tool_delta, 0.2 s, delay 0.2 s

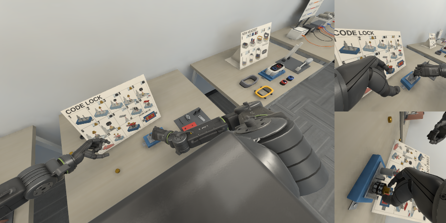R -50 612 284, -9 67 74, -99 0 -12, 13, tips 13 22 104, 13 58 105, 6 36 61, -9 34 54, -18 33 48. L -254 495 151, 75 64 15, 20 0 -98, 24, tips 13 -14 104, 13 -65 105, 5 -36 62, -8 -34 55, -18 -34 49. Base. Camera 688, 0 82 57, 100 0 0

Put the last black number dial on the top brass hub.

R485500486500501500500t500500500i500499500m500501502r500500501l500500501 L480503497497491505504t500503500i500497500m500500500r500500500l501500499 B500500500
